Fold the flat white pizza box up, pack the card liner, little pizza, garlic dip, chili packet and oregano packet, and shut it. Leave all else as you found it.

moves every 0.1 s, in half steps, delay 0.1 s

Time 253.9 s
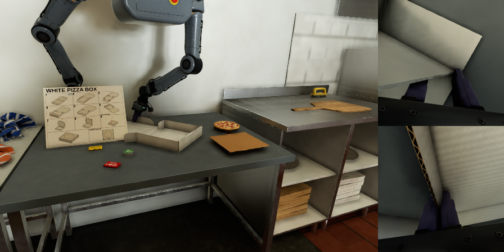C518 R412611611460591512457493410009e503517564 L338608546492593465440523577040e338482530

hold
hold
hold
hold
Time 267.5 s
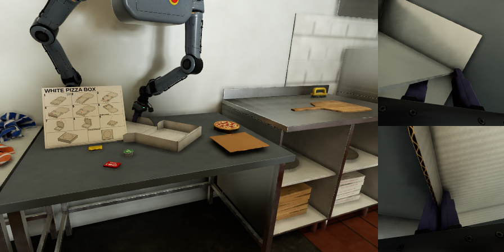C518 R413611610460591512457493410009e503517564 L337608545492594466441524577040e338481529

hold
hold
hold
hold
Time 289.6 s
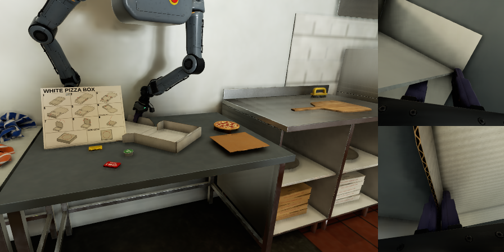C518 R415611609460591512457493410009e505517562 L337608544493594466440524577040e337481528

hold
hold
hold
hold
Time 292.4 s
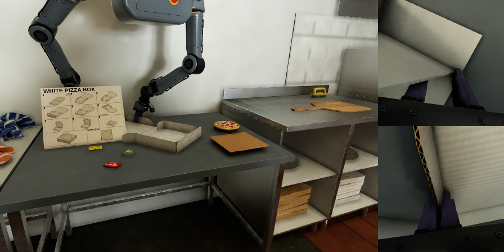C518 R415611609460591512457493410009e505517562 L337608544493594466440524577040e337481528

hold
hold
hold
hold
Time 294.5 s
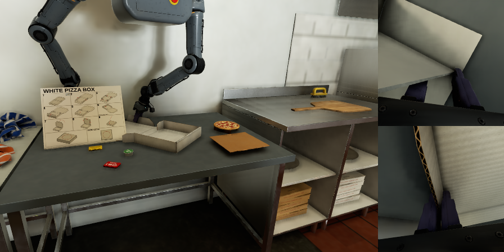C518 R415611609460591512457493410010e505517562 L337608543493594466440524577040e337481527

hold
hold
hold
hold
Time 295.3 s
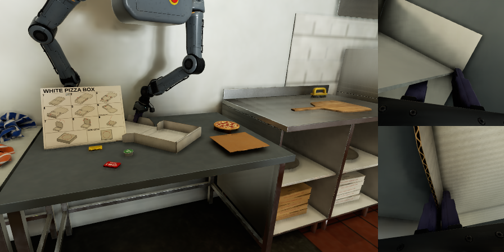C518 R415611609460591512457493410010e505517562 L337608543493594466440524577040e337481527

hold
hold
hold
hold
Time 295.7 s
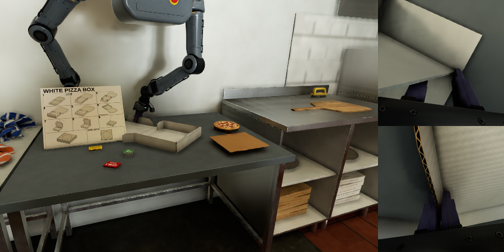C518 R415611609460591512457493410010e505517562 L337608543493594466440524577040e337481527

hold
hold
hold
hold
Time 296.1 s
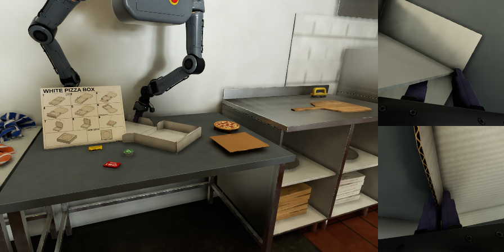C518 R415611609459591512457493410010e506517562 L337608543493594466440524577040e337481527

hold
hold
hold
hold
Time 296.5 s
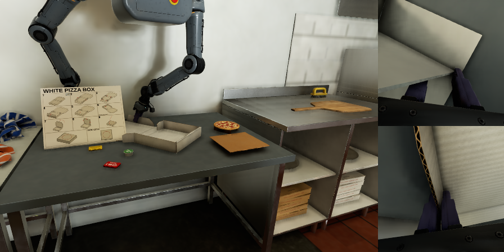C518 R415611609459591512457493410010e506517562 L337608543493594466440524577040e337481527

hold
hold
hold
hold
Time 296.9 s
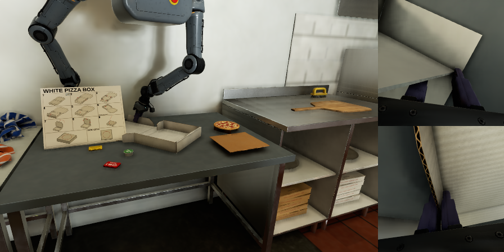C518 R415611609460591512457493410010e506517562 L337608543493594466440524577040e337481527

hold
hold
hold
hold
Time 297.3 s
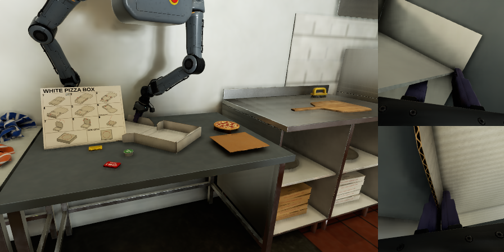C518 R415611609459591512457493410009e506517562 L337608543493594466440524577040e337481527

hold
hold
hold
hold
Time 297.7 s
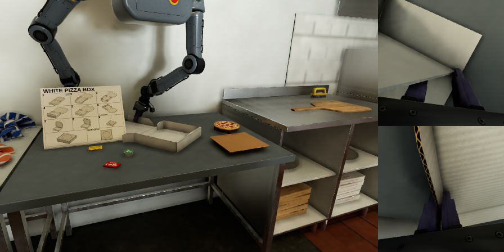C518 R415611609460591512457493410010e505517562 L337608543493594466440524577040e337481527

hold
hold
hold
hold
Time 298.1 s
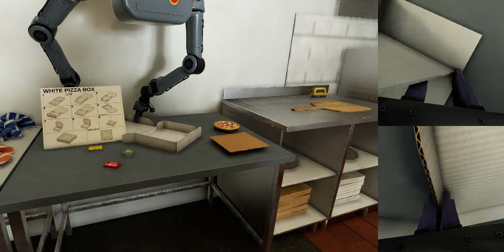C518 R415610609460591512457493410010e506517562 L337608543493594466440524577040e337481527

hold
hold
hold
hold
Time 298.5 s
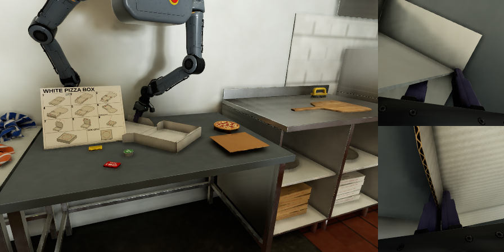C518 R415611609460591512457493410010e506517562 L337608543493594466440524577040e337481527

hold
hold
hold
hold
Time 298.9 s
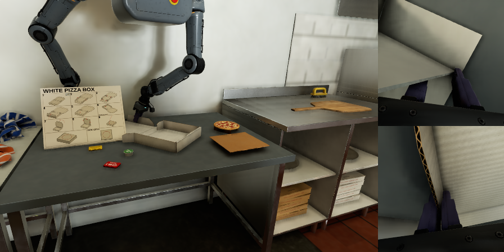C518 R415611609460591512457493410010e505517562 L337608543493594466440524577040e337481527

hold
hold
hold
hold
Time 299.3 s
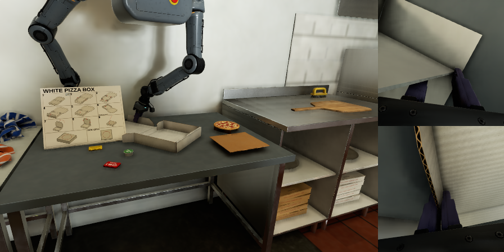C518 R415610609460591512457493410010e505517562 L337608543493594466440524577040e337481527

hold
hold
hold
hold
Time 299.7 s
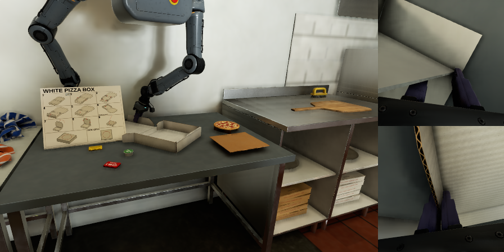C518 R415610609460591512457493410009e506517562 L337608543493594466440524577040e337481527

hold
hold
hold
hold
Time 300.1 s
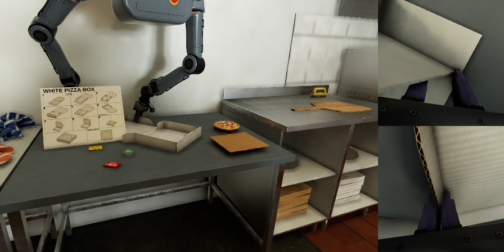C518 R415610609460591512457493410010e506517562 L336608543493594466440524577040e337481527

hold
hold
hold
hold
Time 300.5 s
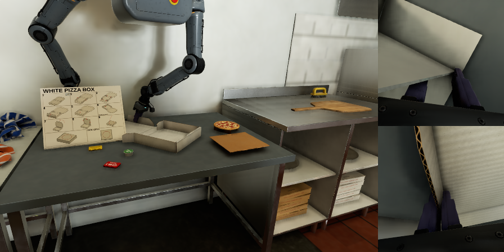C518 R415610609460591512457493410010e505517562 L336608543493594466440524577040e337481527

hold
R544516535 L459500455
R540516531 L464500458
R536514529 L469502463
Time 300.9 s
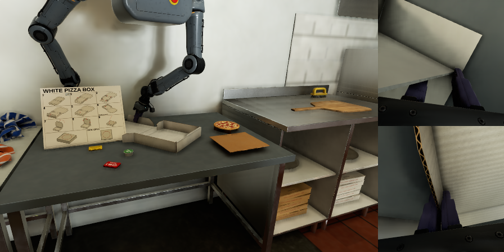C518 R415611609460591512457493410009e506517562 L337608543493594466440524577040e337481527

R532512524 L471502467
R529512522 L475502471
R525512520 L479500476
R521510515 L484500479
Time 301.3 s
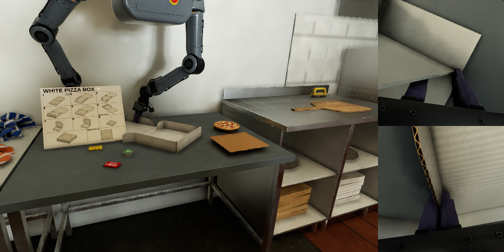C518 R415611609462591514456495410008e505517562 L337608543491593464441524577040e338482528

R518508513 L487502483
hold
L486500485
hold
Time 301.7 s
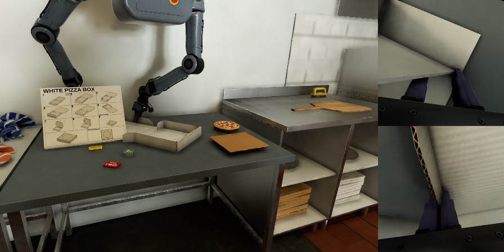C518 R415611608464592515456497410007e505517563 L337608543489592463441524577040e338482529

hold
hold
hold
hold
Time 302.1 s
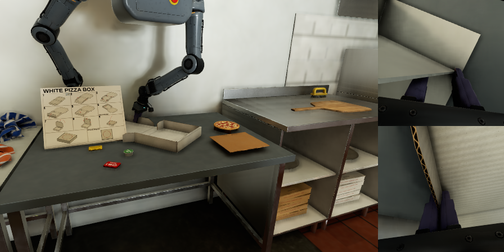C518 R415611608464592515456497410007e505517563 L337608543489592463441524577040e338482529

hold
R518508513504500493510
R518506513503500495509
R511504513
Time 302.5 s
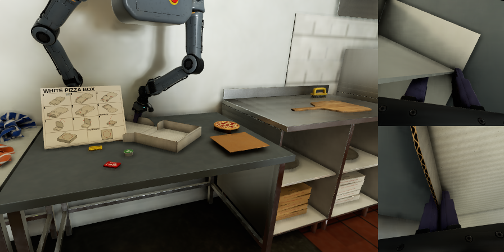C518 R415611608464592515456497410007e505517563 L337608543489592463441524577040e338482529

R486506520505500491500
R455508525503500490500
R442506526501500494500
R453504524500500496484
